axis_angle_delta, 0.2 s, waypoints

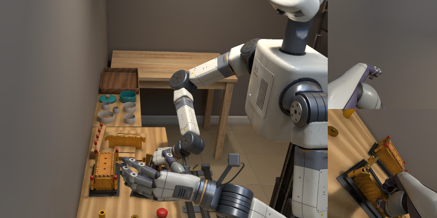R 421 -141 65, 1 -34 -94, 99 -13 6, 5, tips 18 42 123, 23 62 125, 5 61 126, -12 60 121, -27 65 109. L 517 317 474, 52 -85 3, -84 -52 -19, 96, tips 15 12 123, 21 -106 124, 4 -106 125, -13 -107 122, -28 -104 102. Base. Camera 575 958 953, -12 -87 -47, -99 11 6

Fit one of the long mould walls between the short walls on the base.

right position: 0.0 0.0 0.2; rotation: 0.78 -0.02 -0.63 0.3; gripper: 2.9; thumb: -0.2 -1.6 0.1; index: -0.1 1.0 0.0; middle: 0.0 0.8 0.0; ring: 0.0 0.9 0.0; little: 0.0 0.6 0.0
left position: 0.0 0.0 -0.1
base: 0.0 -0.1 0.0
